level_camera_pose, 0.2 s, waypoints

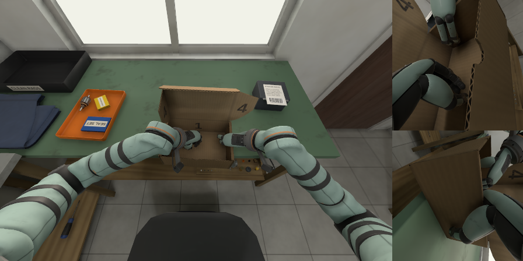R 118 473 252, 4 85 53, -99 -1 10, 10, tips 7 28 102, 17 50 104, 3 50 103. L -13 487 232, -3 100 7, -79 2 -62, 9, tips 12 -30 104, 17 -50 105, 4 -52 105. Base. Head 0 45. Camera 1262, 0 85 52, 100 0 0
R529618313504585553401499510010t500500500i500500500m500500500 L497622308497600507421502438009t500500500i500500500m500500500 B500500500 E500500

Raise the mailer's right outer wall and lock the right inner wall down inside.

R530610312504583555400498510018t508496502i501504501m500504502 L497624308496600507421501439011t500502501i500499501
